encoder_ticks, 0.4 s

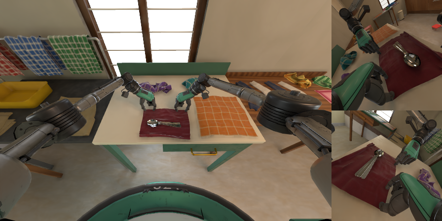R joints 72 24 -90 49 121 -64 -75, 535 -98 865, -13 0 -99, 3 100 0, 25, tips 15 19 125, 15 74 125, 6 43 74, -10 40 66, -21 39 60. L joints 63 20 -67 44 102 -74 -75, 542 104 865, -14 -1 -99, -1 100 0, 24, tips 15 -19 124, 15 -74 125, 6 -44 74, -10 -40 66, -21 -39 60. Torso joints 340. Base. Head 0 48. Camera 95 0 1392, 64 0 -77, 0 -100 0
2863,2324,1028,2607,3420,1314,1197,25,15,19,125,15,74,125,6,43,74,-10,40,66,-21,39,60,2767,2281,1285,2548,3204,1207,1189,24,15,-19,124,15,-74,125,6,-44,74,-10,-40,66,-21,-39,60,340,0,0,2048,2049,2595

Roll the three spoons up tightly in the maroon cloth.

2860,2316,1029,2593,3421,1312,1191,14,15,29,123,16,66,124,7,43,72,-10,40,64,-21,39,59,2767,2272,1286,2532,3203,1207,1181,13,16,-30,123,16,-65,124,6,-44,72,-10,-40,64,-21,-39,58,339,0,0,2048,2048,2595
